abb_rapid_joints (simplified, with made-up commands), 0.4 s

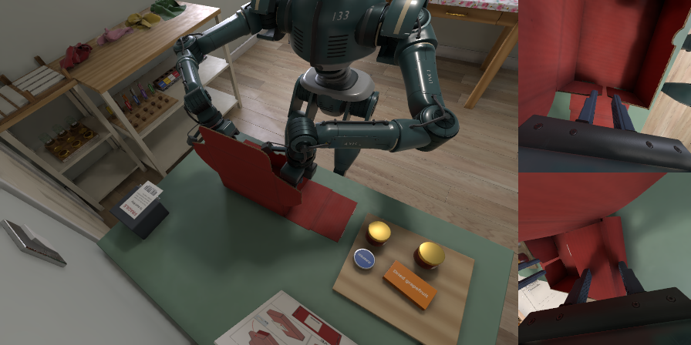R joints 78 38 -81 92 97 -72 50, 497 -91 84, 0 43 -90, 1 -90 -43, 50. L joints 72 31 -69 90 78 -96 -35, 500 126 81, 0 -9 -100, -100 0 0, 27. Torso joints 390. Base. Camera 855 338 704, -43 -42 -80, -55 82 -14
T_ROB_R: MoveAbsJ [78.0,38.4,-81.1,91.9,96.5,-71.5,49.8], v10, fine, tool0;
T_ROB_R: g_MoveTo 49.6;
T_ROB_L: MoveAbsJ [72.0,31.4,-69.3,89.8,77.7,-96.3,-35.2], v10, fine, tool0;
T_ROB_L: g_MoveTo 26.5;
Set_torso [390.2];
Set_base [0.0,0.0,0.0];

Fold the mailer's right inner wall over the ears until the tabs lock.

T_ROB_R: MoveAbsJ [84.6,30.1,-93.1,96.4,76.4,-76.7,67.9], v150, fine, tool0;
T_ROB_R: g_MoveTo 46.7;
T_ROB_L: MoveAbsJ [71.2,31.2,-69.9,88.7,77.2,-95.7,-35.9], v20, fine, tool0;
T_ROB_L: g_MoveTo 28.8;
